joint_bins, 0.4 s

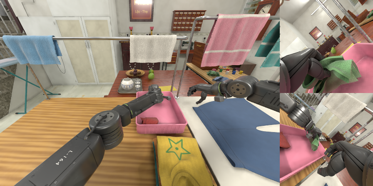R joints 123 68 -120 102 98 -34 4, 585 -285 972, 28 14 -95, 84 45 31, 45, tips 12 11 105, 18 68 106, 4 68 105, -11 68 102, -23 69 92. L joints 82 -15 -85 31 16 -44 73, 760 -109 894, 54 -4 -84, -84 5 -54, 8, tips 5 -25 105, 19 -44 106, 0 -47 107, -12 -44 103, -23 -40 92. Torso joints 590. Base. Head 0 32. Camera 144 -2 1282, 85 0 -53, 0 -100 0

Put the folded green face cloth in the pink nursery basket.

128 128 128 128 128 128 129 142 128 128 128 128 128 128 128 128 128 128 128 128 128 128 128 121 134 125 142 119 123 138 0 128 128 128 128 128 128 128 128 128 128 128 128 128 128 128 128 128 128 128 128 128
